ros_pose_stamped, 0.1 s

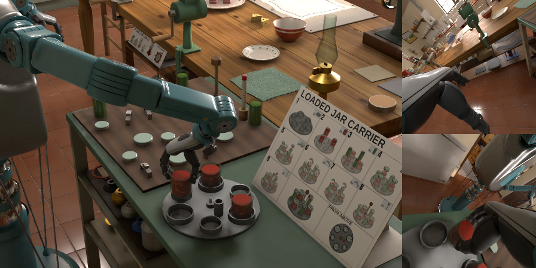R 265 -561 99, 1 0 -100, -41 91 0, 49, tips 16 15 124, 21 80 125, 4 78 125. L 435 333 137, 0 0 -100, -97 -23 0, 96, tips 15 12 123, 21 -106 124, 4 -106 125. Base. Camera -605 -1576 1036, 58 63 -52, 73 -68 -1
right_pose: {position: {x: 0.2646, y: -0.5607, z: 0.0986}, orientation: {x: -0.210, y: 0.978, z: -0.001, w: 0.003}}
right_gripper: {position: 0.0489}
right_thumb: {thumb_x: 0.0156, thumb_y: 0.0151, thumb_z: 0.1244}
right_index: {index_x: 0.0213, index_y: 0.0800, index_z: 0.1255}
right_middle: {middle_x: 0.0042, middle_y: 0.0781, middle_z: 0.1255}
left_pose: {position: {x: 0.4352, y: 0.3332, z: 0.1371}, orientation: {x: 0.784, y: -0.621, z: 0.001, w: 0.000}}
left_gripper: {position: 0.0960}
left_thumb: {thumb_x: 0.0152, thumb_y: 0.0120, thumb_z: 0.1231}
left_index: {index_x: 0.0212, index_y: -0.1057, index_z: 0.1242}
left_middle: {middle_x: 0.0041, middle_y: -0.1062, middle_z: 0.1253}
base: {forward: 0.0000, left: 0.0000, turn_left: 0.000}

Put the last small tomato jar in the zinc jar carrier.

right_pose: {position: {x: 0.2357, y: -0.5886, z: 0.0962}, orientation: {x: -0.246, y: 0.969, z: 0.000, w: 0.000}}
right_gripper: {position: 0.0342}
right_thumb: {thumb_x: 0.0166, thumb_y: 0.0346, thumb_z: 0.1209}
right_index: {index_x: 0.0202, index_y: 0.0675, index_z: 0.1234}
right_middle: {middle_x: 0.0047, middle_y: 0.0699, middle_z: 0.1234}
left_pose: {position: {x: 0.4353, y: 0.3332, z: 0.1370}, orientation: {x: 0.784, y: -0.621, z: 0.001, w: 0.000}}
